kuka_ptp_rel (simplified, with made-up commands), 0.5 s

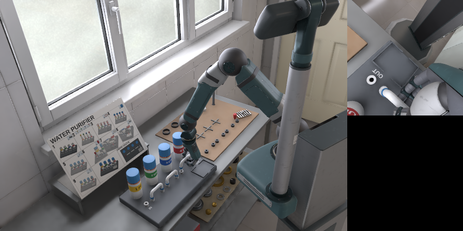R joints -35 37 118 25 -165, 438 236 106, 57 20 -80, -75 -27 -60, 8, tips 15 36 124, 22 59 125, 4 59 125. Torso joints 695. Base. Camera -571 822 1166, 72 -39 -57, -51 -86 -6

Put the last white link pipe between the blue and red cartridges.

PTP_REL {A1 0.04, A2 2.33, A3 -0.34, A4 -1.90, A5 -0.55}
GRIP(0.0)
